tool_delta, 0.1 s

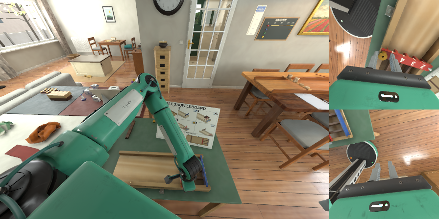R 463 398 58, -1 100 0, 100 1 -4, 24. L 98 663 188, -1 100 1, -12 -1 99, 35. Base. Head 26 40. Camera 739, 0 65 76, 100 0 0

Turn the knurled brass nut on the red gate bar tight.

R500500500 L500500501500500496500 B500500500 E499500
